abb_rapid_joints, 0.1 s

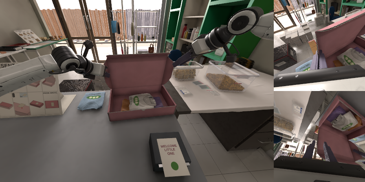R joints 127 56 -114 90 103 -54 -171, 636 -279 1063, 65 28 -71, -40 92 -1, 37. L joints 91 37 -81 93 -121 57 40, 684 109 991, 74 -28 -61, -37 -93 -3, 2. Torso joints 265. Base. Head -6 36. Camera 157 -9 1250, 80 -8 -59, -10 -99 0
T_ROB_R: MoveAbsJ [127.2,55.9,-113.6,90.0,102.8,-53.7,-170.7], vmax, fine, tool0;
T_ROB_R: g_MoveTo 36.6;
T_ROB_L: MoveAbsJ [91.3,37.3,-81.2,92.6,-121.4,57.1,40.1], vmax, fine, tool0;
T_ROB_L: g_MoveTo 2.4;
Set_torso [265.4];
Set_base [0.0,0.0,0.0];
Set_head [-6.0,36.1];

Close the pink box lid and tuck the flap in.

T_ROB_R: MoveAbsJ [126.9,55.8,-113.6,89.6,102.7,-54.1,-171.9], vmax, fine, tool0;
T_ROB_L: MoveAbsJ [91.0,37.5,-81.1,92.7,-121.4,56.7,40.3], vmax, fine, tool0;
T_ROB_L: g_MoveTo 3.2;
